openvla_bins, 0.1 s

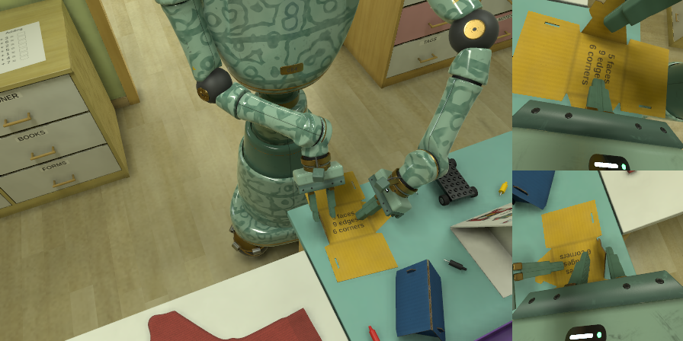R 165 106 1001, 18 93 31, -97 22 -8, 31. L 269 112 1044, -55 60 58, -22 -77 59, 0. Base. Camera 1676, -7 -60 -80

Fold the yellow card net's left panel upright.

129 132 134 128 128 128 40 128 128 128 128 128 128 1 128 128 128
